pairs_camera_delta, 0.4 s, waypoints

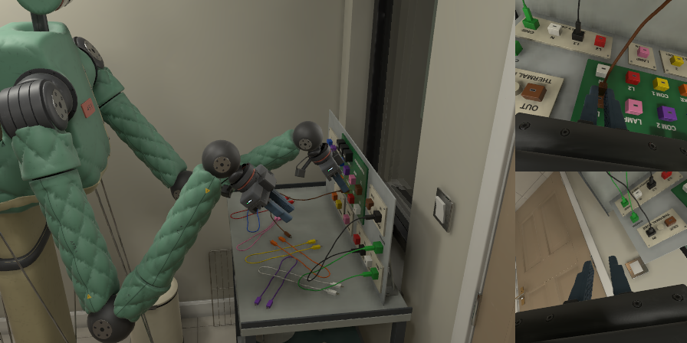R 71 98 1209, 74 61 29, 19 -61 77, 24. L 264 46 1552, 57 72 41, -11 -43 90, 10. Base. Camera 983, -2 -90 -44

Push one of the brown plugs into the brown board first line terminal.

R: position x=-1 y=+0 z=-1 | L: position x=+2 y=+0 z=-1 rotation rx=+0.1 ry=+0.3 rz=+0.1 grip=-10
